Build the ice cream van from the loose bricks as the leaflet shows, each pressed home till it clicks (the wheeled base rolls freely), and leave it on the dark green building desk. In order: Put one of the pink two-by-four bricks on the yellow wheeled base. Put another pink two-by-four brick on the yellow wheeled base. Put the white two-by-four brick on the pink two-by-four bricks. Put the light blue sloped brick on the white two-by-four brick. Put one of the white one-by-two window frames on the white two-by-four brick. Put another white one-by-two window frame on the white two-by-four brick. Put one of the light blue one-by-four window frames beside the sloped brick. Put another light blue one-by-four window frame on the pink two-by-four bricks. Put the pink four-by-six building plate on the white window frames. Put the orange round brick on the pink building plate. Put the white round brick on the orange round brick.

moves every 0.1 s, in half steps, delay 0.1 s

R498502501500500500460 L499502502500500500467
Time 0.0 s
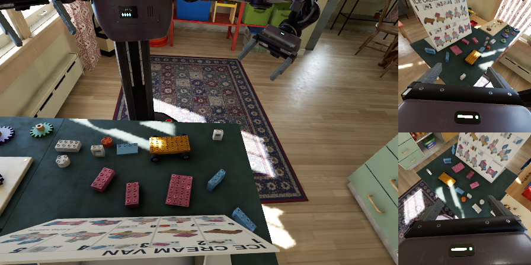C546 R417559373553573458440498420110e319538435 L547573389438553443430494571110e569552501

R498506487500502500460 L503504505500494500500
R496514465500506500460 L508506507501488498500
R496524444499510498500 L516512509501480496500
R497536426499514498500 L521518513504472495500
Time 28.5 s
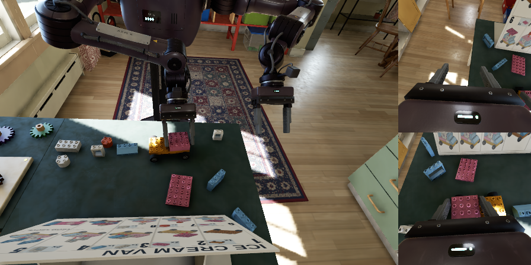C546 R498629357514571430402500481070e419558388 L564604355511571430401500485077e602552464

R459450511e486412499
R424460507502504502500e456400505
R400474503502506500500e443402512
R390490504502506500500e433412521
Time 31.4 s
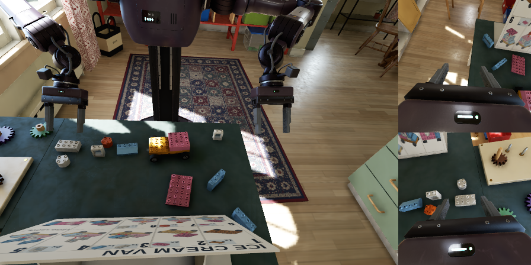C546 R410625359502573432400500497076e343548440 L564604355511571430401500485077e602553464

R501534488
R501542484e506508478
R499544484e507510479
R499536488e505506482
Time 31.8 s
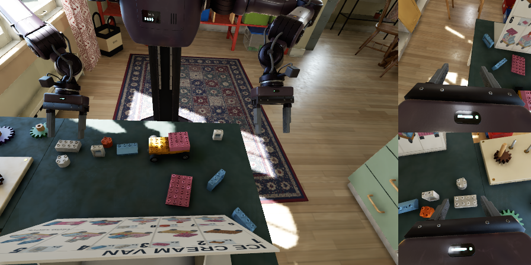C546 R410630356502573432400500497076e344549436 L564604354511571430401500485077e602553464

R499524492500500500460
R500514498500500500460
R498508500500500500460
hold
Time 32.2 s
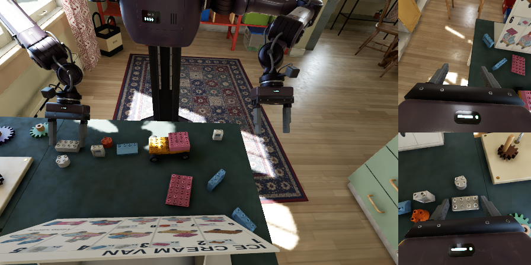C546 R410636354502573432400500497076e345550433 L564604355511571430401500485077e602553464

R500502502500500500460
R500502502500500500490
R500502502500500500490
R500502502500500500490
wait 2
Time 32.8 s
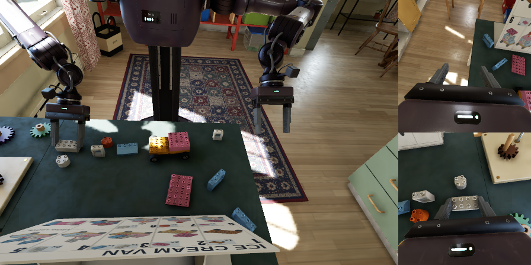C546 R410636354501574432400500497062e346550432 L564604355511571430401500485077e602553464

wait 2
R500484502498496500500
R504466502498490500500
R514458501500480500500
R526456502500470498500
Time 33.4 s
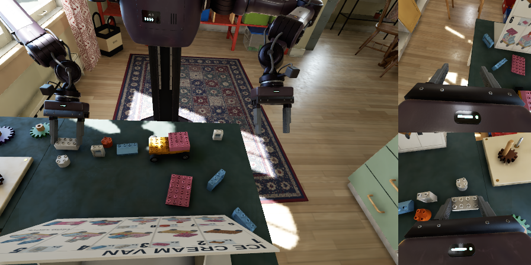C546 R411632354504573432400499494062e344550435 L564604354511571430401500485077e602553464

R536460502500464500500
R548466503500464500500
R554474502500464500500
R558480504500464500500
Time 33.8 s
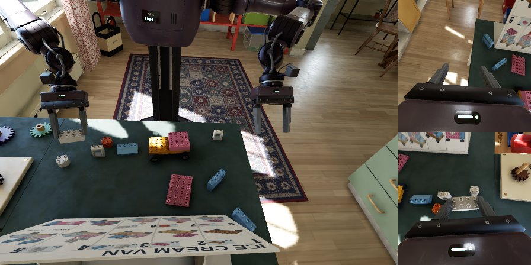C546 R419623354521573435405500469062e343549439 L564604355511571430401500485077e602553464

R558484504500464500500
R558486504500464498500
R561488506500464498500e514482469
R561492506500464500500
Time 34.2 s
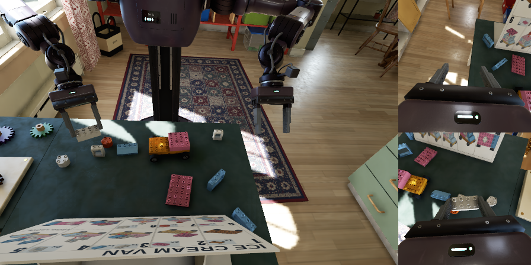C546 R432619355538573443417500444062e345547434 L564604355511571430401500485077e602553464

R559494506500464500500
R559496508500464500500
R561496506500464500500
R561498506500464498500
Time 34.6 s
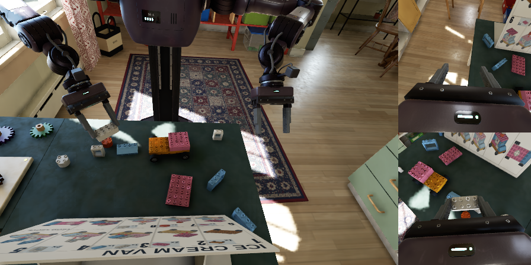C546 R445617356552573456436500423062e349544426 L564605354511571430401500485077e602552464

R559500508500464498500
R559500508500464500500
R557502508500464500500
R557504508500464500500e543484453
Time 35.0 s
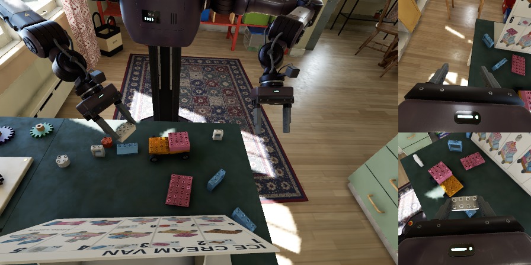C546 R459617357562573473460500408062e356543416 L564604355511571430401500485077e602552464

R557504508500464498500e545484455
R557506508500464500500
R555508508498464500500
R555508506498464498500
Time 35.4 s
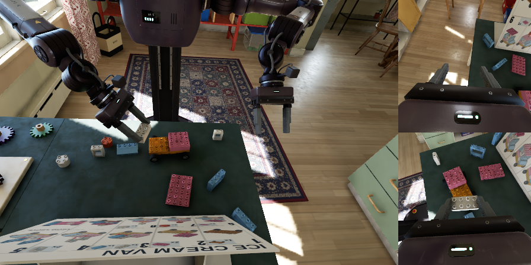C546 R472618358568573491487500401062e366541405 L564605355511571430401500484077e602553464

R549510507500468498500
R543514507500472500500
R526520506500480500500
R512524505500488500500
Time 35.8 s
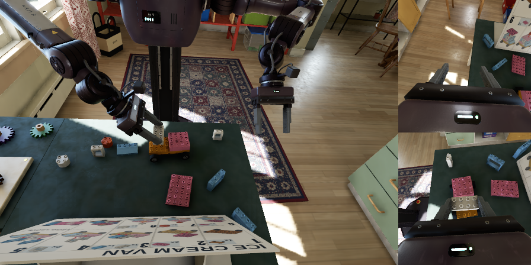C546 R483620360568573508512500401062e378541397 L564604354511571430401500484077e602553464

R502522502
R498518502
R498512500
R498508502
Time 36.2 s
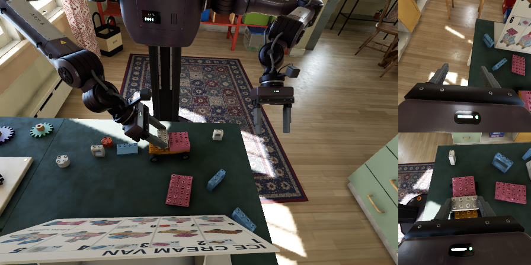C546 R485624360567573512518500402062e382543395 L564604355511571430401500485077e602552464

R498504502500498500500
hold
hold
hold
